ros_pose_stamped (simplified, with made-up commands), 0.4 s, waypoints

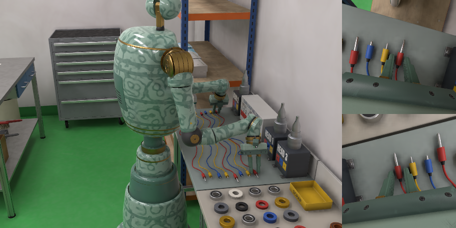R 357 -390 15, -9 -38 -92, -98 19 1, 22. L 495 293 15, 5 37 -93, 98 -18 -2, 22. Base. Camera -472 -1634 908, 30 87 -39, 94 -33 0
right_pose: {position: {x: 0.3575, y: -0.3897, z: 0.0151}, orientation: {x: 0.623, y: -0.757, z: 0.120, w: 0.157}}
right_gripper: {position: 0.0225}
left_pose: {position: {x: 0.4953, y: 0.2933, z: 0.0151}, orientation: {x: -0.753, y: -0.629, z: -0.141, w: 0.130}}
left_gripper: {position: 0.0218}
base: {forward: 0.0000, left: 0.0000, turn_left: 0.000}

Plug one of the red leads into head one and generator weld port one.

right_pose: {position: {x: 0.3575, y: -0.3897, z: 0.0131}, orientation: {x: 0.621, y: -0.759, z: 0.119, w: 0.158}}
right_gripper: {position: 0.0003}
left_pose: {position: {x: 0.4952, y: 0.2934, z: 0.0130}, orientation: {x: -0.753, y: -0.629, z: -0.141, w: 0.129}}
left_gripper: {position: 0.0000}
base: {forward: 0.0001, left: 0.0000, turn_left: 0.000}
